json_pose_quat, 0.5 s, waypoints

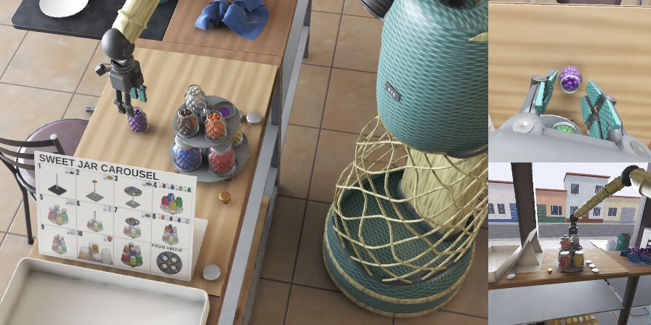R 782 -447 925, 0 1 -100, -84 -54 -1, 54. Base. Camera 1120 879 2388, -28 -53 -80, -87 50 -3
{"arm": {"position": [0.782, -0.447, 0.925], "rotation": [0.004, -0.878, 0.478, 0.000], "gripper": 0.054}, "base": [0.000, 0.000, 0.000]}

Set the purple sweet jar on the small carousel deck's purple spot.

{"arm": {"position": [0.779, -0.445, 0.887], "rotation": [0.003, -0.878, 0.478, 0.000]}}
